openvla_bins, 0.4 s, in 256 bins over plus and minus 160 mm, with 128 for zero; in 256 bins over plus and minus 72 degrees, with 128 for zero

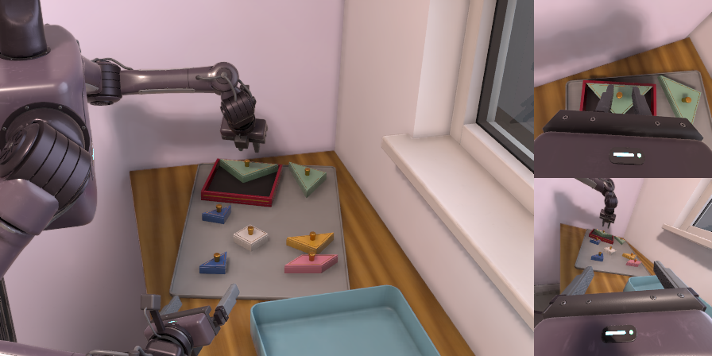R -111 211 1258, 30 -40 86, 87 -25 -42, 110. L -48 -83 1897, 11 41 91, 98 11 -16, 33. Base. Camera 959, 1 -87 -49

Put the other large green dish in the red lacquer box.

128 128 128 128 128 128 255 149 126 124 128 153 141 76 128 128 128
